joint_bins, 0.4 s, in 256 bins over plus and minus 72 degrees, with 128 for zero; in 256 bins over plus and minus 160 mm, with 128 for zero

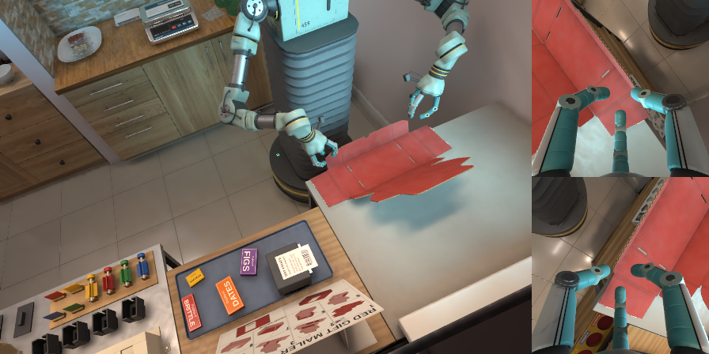R joints 36 36 -40 103 97 -104 68, 481 -152 858, 9 41 -91, 98 11 15, 35, tips 0 -26 147, 23 13 147, -22 13 147. L joints 48 55 -59 106 104 -82 55, 473 230 885, 12 -41 -90, -97 14 -19, 36, tips 0 26 147, 23 -13 147, -23 -13 147. Torso joints 423. Base. Camera 1121 -488 1802, -57 8 -82, 36 92 -16

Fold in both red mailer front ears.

124 123 129 122 121 131 123 64 128 128 128 128 128 128 128 128 128 122 120 126 120 118 134 126 65 128 128 128 128 128 128 128 128 128 129 128 128 128
